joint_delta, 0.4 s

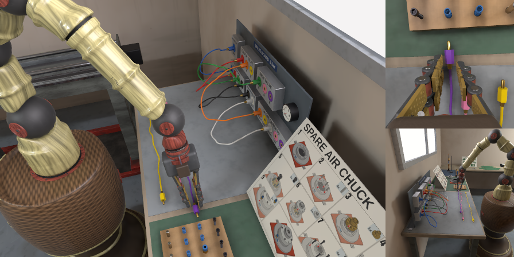R joints 39 -4 47 102 -17 26 78, 391 -333 795, 5 -21 -98, -98 20 -10, 22. Torso joints 89. Base. Camera 256 -801 1506, 24 71 -66, 91 -40 -9

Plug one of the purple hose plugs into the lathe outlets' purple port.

R502514508491493489505499 B500500500
